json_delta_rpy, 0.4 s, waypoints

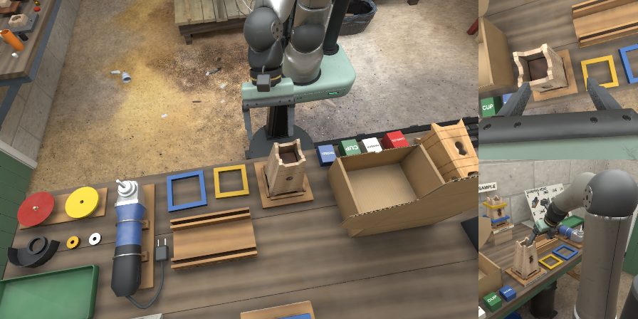R 455 -223 209, 49 1 -87, -13 -99 -8, 87. Base. Camera 796 -323 712, -48 3 -87, 15 99 -5

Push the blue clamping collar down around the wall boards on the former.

{"arm": {"position": {"x": -0.5, "y": -70.7, "z": -20.0}, "rotation": {"roll": 8.8, "pitch": 1.4, "yaw": -14.1}}, "base": {"forward": -0.1, "left": 0.6, "turn_left": 0.0}}
